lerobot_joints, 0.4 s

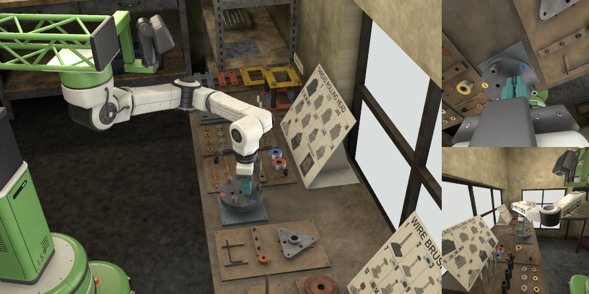R joints -64 72 89 104 -72 -95 -39, 753 71 907, 0 0 -100, 0 -100 0, 8. Torso joints 428. Base. Camera 944 -1155 1962, -17 80 -58, 98 18 -5
{"j1.pos": -64.1, "j2.pos": 71.7, "j3.pos": 89.3, "j4.pos": 104.3, "j5.pos": -72.5, "j6.pos": -95.3, "j7.pos": -39.4, "grip.pos": 9, "t1.pos": 428.2, "forward.pos": 0.0, "left.pos": 0.0, "turn_left.pos": 0.0}

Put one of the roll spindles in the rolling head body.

{"j1.pos": -64.2, "j2.pos": 70.9, "j3.pos": 90.0, "j4.pos": 103.9, "j5.pos": -71.4, "j6.pos": -94.7, "j7.pos": -39.0, "grip.pos": 0, "t1.pos": 428.3, "forward.pos": 0.1, "left.pos": 0.0, "turn_left.pos": 0.0}
